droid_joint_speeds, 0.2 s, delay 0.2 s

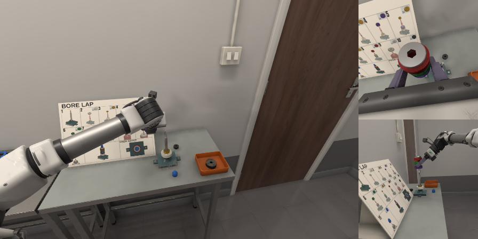R joints -60 104 74 120 115 75 -67, 803 -18 218, 76 0 -65, 0 -100 0, 50. Torso joints 535. Base. Camera 258 -19 552, 85 -19 -50, -22 -98 0

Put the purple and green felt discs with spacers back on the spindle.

[0.25, 0.02, 0.11, -0.05, 0.10, 0.07, -0.19, 0.64, 0.000, 0.000, 0.000, 0.00]
